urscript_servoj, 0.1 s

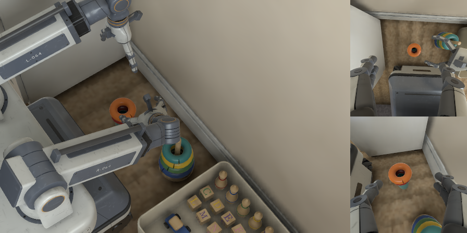R joints 2 65 11 53 -69 -16, 468 -1 223, 11 74 -66, 99 -14 1, 110, tips 0 -64 145, 12 63 147, -12 62 146. L joints -8 101 16 0 -101 98, 475 112 406, 0 0 -100, 0 -100 0, 126, tips 0 75 145, 12 -74 147, -12 -74 147. Torso joints 58. Camera -60 -788 1841, 32 38 -87, 80 -60 4
servoj([0.0307, 1.1323, 0.011, 0.9239, -1.1978, -0.2826]) # right
rq_move(33) # right
set_thumb([0.000, -0.064, 0.145]) # right
set_index([0.012, 0.063, 0.147]) # right
set_middle([-0.012, 0.062, 0.146]) # right
servoj([-0.1351, 1.7622, 0.016, 0.0001, -1.7631, 1.7052]) # left
rq_move(0) # left
set_thumb([0.000, 0.075, 0.145]) # left
set_index([0.012, -0.074, 0.147]) # left
set_middle([-0.012, -0.074, 0.147]) # left
set_torso([0.058])

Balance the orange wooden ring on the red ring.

servoj([0.0686, 1.1510, 0.013, 0.9089, -1.2367, -0.2888]) # right
rq_move(31) # right
set_middle([-0.012, 0.063, 0.146]) # right
